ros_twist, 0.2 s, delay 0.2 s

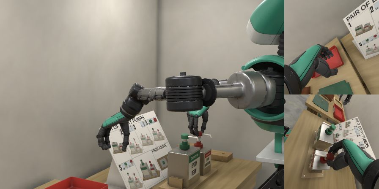R 426 -277 197, -1 -1 -100, 37 93 -1, 22, tips 14 27 124, 24 64 125, 6 64 126, -10 43 56, -22 42 51. L 527 247 246, -1 0 -100, -100 -5 1, 48, tips 15 -16 124, 21 -78 125, 4 -79 125, -12 -79 122, -27 -81 109. Base. Camera -282 1525 674, 48 -86 -16, -87 -48 1

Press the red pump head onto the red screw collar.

right_twist: {linear: {x: -0.002, y: -0.001, z: -0.052}, angular: {x: 0.00, y: 0.00, z: 0.00}}
right_gripper: {position: 0.007}
right_thumb: {thumb_x: 0.000, thumb_y: 0.000, thumb_z: 0.000}
right_index: {index_x: 0.000, index_y: 0.000, index_z: 0.000}
right_middle: {middle_x: 0.000, middle_y: 0.000, middle_z: 0.000}
right_ring: {ring_x: 0.000, ring_y: 0.000, ring_z: 0.000}
right_little: {little_x: 0.000, little_y: 0.000, little_z: 0.000}
left_twist: {linear: {x: 0.000, y: 0.000, z: 0.000}, angular: {x: 0.00, y: 0.00, z: 0.00}}
left_gripper: {position: 0.048}
left_thumb: {thumb_x: 0.000, thumb_y: 0.000, thumb_z: 0.000}
left_index: {index_x: 0.000, index_y: 0.000, index_z: 0.000}
left_middle: {middle_x: 0.000, middle_y: 0.000, middle_z: 0.000}
left_ring: {ring_x: 0.000, ring_y: 0.000, ring_z: 0.000}
left_little: {little_x: 0.000, little_y: 0.000, little_z: 0.000}
cmd_vel: {linear: {x: 0.000, y: 0.000}, angular: {z: 0.00}}
